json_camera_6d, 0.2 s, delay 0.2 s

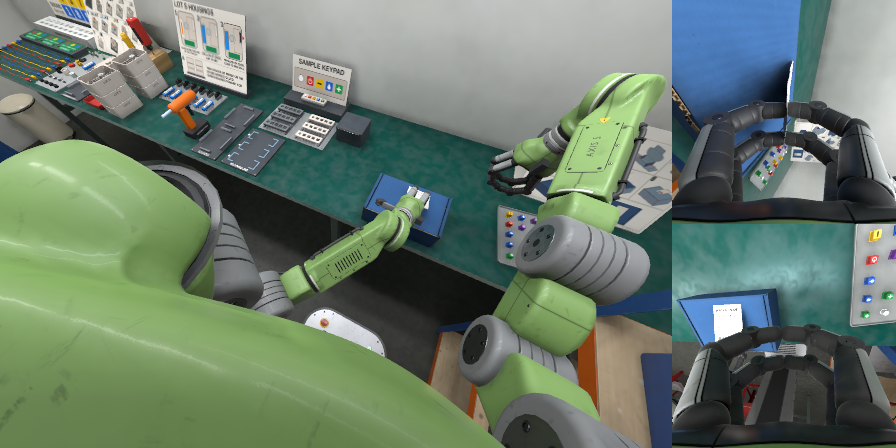R 437 -105 607, -17 41 90, 85 52 -7, 0, tips 18 -8 130, 18 5 130, -18 6 130, -18 -7 130. L 257 -68 708, 55 -33 77, 24 -82 -52, 0, tips 19 8 129, 18 -4 128, -18 -5 129, -18 7 130. Base. Camera 719, 0 -47 -88
{"right": {"position": [0.437, -0.105, 0.607], "rotation": [0.497, -0.750, 0.437, 0.851, 0.521, -0.073], "gripper": 0.000, "thumb": [0.018, -0.008, 0.130], "index": [0.018, 0.005, 0.130], "middle": [-0.018, 0.006, 0.130], "ring": [-0.018, -0.007, 0.130]}, "left": {"position": [0.257, -0.068, 0.708], "rotation": [-0.802, -0.471, 0.368, 0.241, -0.818, -0.523], "gripper": 0.000, "thumb": [0.019, 0.008, 0.129], "index": [0.018, -0.004, 0.128], "middle": [-0.018, -0.005, 0.129], "ring": [-0.018, 0.007, 0.130]}, "base": [0.000, 0.000, 0.000]}

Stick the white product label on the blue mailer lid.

{"right": {"position": [0.399, -0.120, 0.639], "rotation": [0.201, -0.866, 0.457, 0.959, 0.270, 0.091], "gripper": 0.000, "thumb": [0.018, -0.006, 0.130], "index": [0.018, 0.002, 0.129], "middle": [-0.018, 0.004, 0.129], "ring": [-0.018, -0.005, 0.129]}, "left": {"position": [0.258, -0.068, 0.708], "rotation": [-0.802, -0.471, 0.368, 0.241, -0.818, -0.522], "gripper": 0.000, "thumb": [0.019, -0.002, 0.121], "index": [0.018, 0.010, 0.118], "middle": [-0.018, 0.009, 0.121], "ring": [-0.019, -0.012, 0.115]}, "base": [0.000, 0.000, 0.000]}
